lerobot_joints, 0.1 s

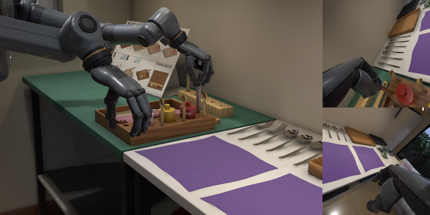R joints 103 136 -122 140 48 -61 76, 412 -489 956, 0 -1 -100, 76 -65 0, 55, tips 16 11 124, 27 82 125, 6 83 125, -16 83 121. L joints 70 18 -59 75 35 -73 53, 698 -78 946, 9 4 -100, -97 24 -8, 0, tips 17 -37 123, 23 -47 122, 6 -61 125, -14 -43 57. Torso joints 599. Base. Camera 294 -1378 1264, 20 94 -29, 98 -21 2
{"right_j1.pos": 102.7, "right_j2.pos": 136.4, "right_j3.pos": -122.3, "right_j4.pos": 140.3, "right_j5.pos": 48.3, "right_j6.pos": -61.1, "right_j7.pos": 76.1, "right_grip.pos": 58, "right_thumb_x.pos": 16.4, "right_thumb_y.pos": 10.8, "right_thumb_z.pos": 123.6, "right_index_x.pos": 26.8, "right_index_y.pos": 82.5, "right_index_z.pos": 124.6, "right_middle_x.pos": 5.6, "right_middle_y.pos": 82.6, "right_middle_z.pos": 124.7, "right_ring_x.pos": -15.8, "right_ring_y.pos": 82.6, "right_ring_z.pos": 121.4, "left_j1.pos": 70.4, "left_j2.pos": 18.3, "left_j3.pos": -59.1, "left_j4.pos": 74.6, "left_j5.pos": 34.6, "left_j6.pos": -72.6, "left_j7.pos": 52.7, "left_grip.pos": 0, "left_thumb_x.pos": 16.7, "left_thumb_y.pos": -37.3, "left_thumb_z.pos": 122.8, "left_index_x.pos": 23.5, "left_index_y.pos": -46.6, "left_index_z.pos": 121.8, "left_middle_x.pos": 5.6, "left_middle_y.pos": -60.6, "left_middle_z.pos": 124.9, "left_ring_x.pos": -13.6, "left_ring_y.pos": -42.8, "left_ring_z.pos": 56.7, "t1.pos": 599.0, "forward.pos": 0.0, "left.pos": 0.0, "turn_left.pos": 0.0}

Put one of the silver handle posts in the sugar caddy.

{"right_j1.pos": 102.7, "right_j2.pos": 136.4, "right_j3.pos": -122.3, "right_j4.pos": 140.3, "right_j5.pos": 48.3, "right_j6.pos": -61.1, "right_j7.pos": 76.1, "right_grip.pos": 58, "right_thumb_x.pos": 16.3, "right_thumb_y.pos": 10.9, "right_thumb_z.pos": 123.6, "right_index_x.pos": 26.4, "right_index_y.pos": 82.7, "right_index_z.pos": 124.5, "right_middle_x.pos": 5.6, "right_middle_y.pos": 82.8, "right_middle_z.pos": 124.8, "right_ring_x.pos": -15.3, "right_ring_y.pos": 82.8, "right_ring_z.pos": 121.4, "left_j1.pos": 70.0, "left_j2.pos": 18.2, "left_j3.pos": -59.3, "left_j4.pos": 74.3, "left_j5.pos": 34.2, "left_j6.pos": -72.1, "left_j7.pos": 52.8, "left_grip.pos": 0, "left_thumb_x.pos": 20.7, "left_thumb_y.pos": -68.4, "left_thumb_z.pos": 107.7, "left_index_x.pos": 22.6, "left_index_y.pos": -35.4, "left_index_z.pos": 115.9, "left_middle_x.pos": 5.6, "left_middle_y.pos": -36.7, "left_middle_z.pos": 111.0, "left_ring_x.pos": -13.5, "left_ring_y.pos": -42.9, "left_ring_z.pos": 56.7, "t1.pos": 599.0, "forward.pos": 0.0, "left.pos": 0.0, "turn_left.pos": 0.0}
